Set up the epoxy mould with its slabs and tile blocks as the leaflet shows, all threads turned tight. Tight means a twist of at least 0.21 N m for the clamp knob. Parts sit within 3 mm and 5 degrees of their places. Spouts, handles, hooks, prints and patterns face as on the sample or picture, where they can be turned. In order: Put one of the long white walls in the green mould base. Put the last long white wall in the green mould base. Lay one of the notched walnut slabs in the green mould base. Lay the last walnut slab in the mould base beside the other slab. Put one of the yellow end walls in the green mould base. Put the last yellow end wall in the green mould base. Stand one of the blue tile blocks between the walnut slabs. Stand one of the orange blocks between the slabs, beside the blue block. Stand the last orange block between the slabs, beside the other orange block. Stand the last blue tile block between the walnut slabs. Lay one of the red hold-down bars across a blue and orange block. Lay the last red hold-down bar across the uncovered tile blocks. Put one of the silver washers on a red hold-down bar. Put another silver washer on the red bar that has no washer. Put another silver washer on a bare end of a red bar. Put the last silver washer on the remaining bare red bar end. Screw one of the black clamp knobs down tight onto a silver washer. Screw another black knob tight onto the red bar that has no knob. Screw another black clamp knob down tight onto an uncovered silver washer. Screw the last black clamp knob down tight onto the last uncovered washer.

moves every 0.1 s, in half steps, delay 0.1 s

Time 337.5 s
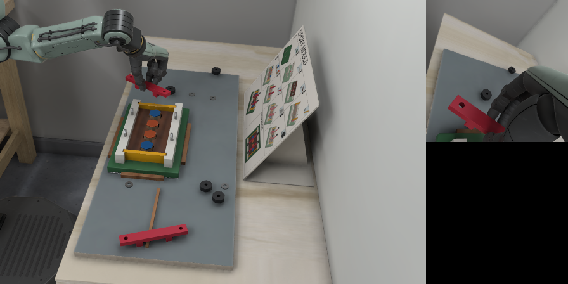C539 R464693542501600502551498586018t520538648i530575650m508575649r487552567e369657532

R523500434498452499500
R522500436498454499500
R519504445500458500500
R513518464500472500500
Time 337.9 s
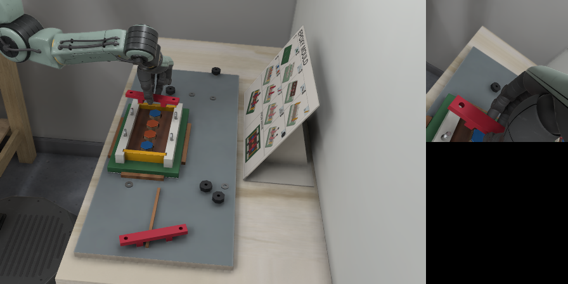C539 R469693527501600502517498599018t520538648i530575650m508575649r487552567e386652524

R506526483497488501500
R502518494497496501500
R500506500498498499500
hold
